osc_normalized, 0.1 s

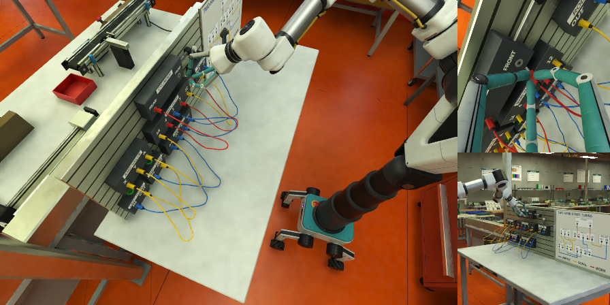R 793 -38 335, 71 -5 -70, -70 3 -71, 7, tips 0 -12 200, 8 1 196, -9 -1 196. Base. Camera 492 507 899, 14 -47 -87, -95 -31 2

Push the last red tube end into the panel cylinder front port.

[0.000, 0.000, 0.000, 0.000, 0.000, 0.000, 0.90, 0.000, 0.000, 0.000, 0.000, 0.000, 0.000, 0.000, 0.000, 0.000, 0.000, 0.000, 0.000]
